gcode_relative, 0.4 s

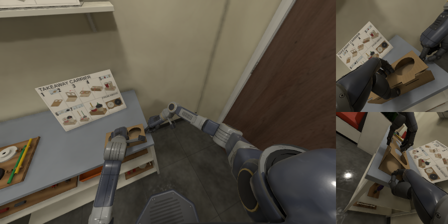R 526 -21 -1, 1 16 -99, 6 99 16, 0, tips 33 78 95, 29 110 121, 6 40 64, -10 37 59, -22 37 55. L 468 135 74, 21 3 -98, -97 -14 -21, 51, tips 15 -11 125, 21 -75 125, 4 -78 125, -12 -73 122, -27 -75 109. Base. Camera 105 -20 657, 64 -16 -75, -24 -97 0

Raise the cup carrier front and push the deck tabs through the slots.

T2 G91 G1 X0.7 Y-0.1 Z-1.7 A-0.1 B2.6 C-0.1 S35.3
T2 M100 (thumb) 0.8 -1.5 -0.9
T2 M100 (index) 0.0 1.0 0.1
